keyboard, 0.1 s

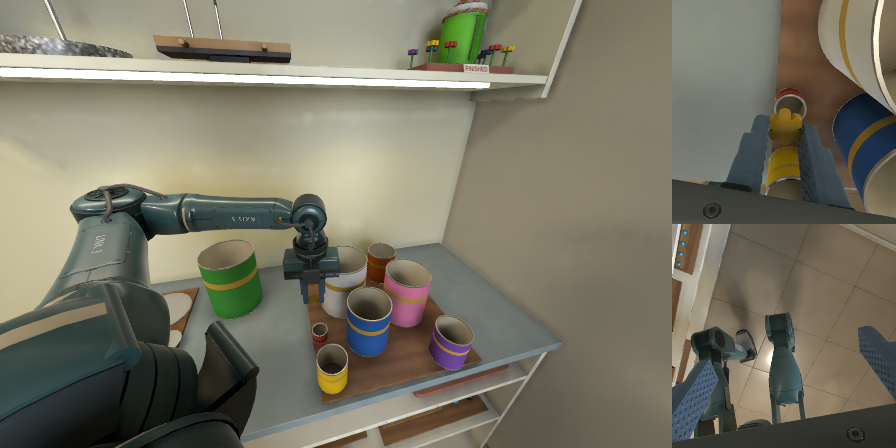R 374 207 23, 0 100 0, 76 0 -65, 110. L -51 379 379, -1 100 1, 100 0 9, 24. Base. Head 41 27. Camera 509, 0 45 89, 100 0 0

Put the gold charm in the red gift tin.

L> d1 f8 s2 e1 x4
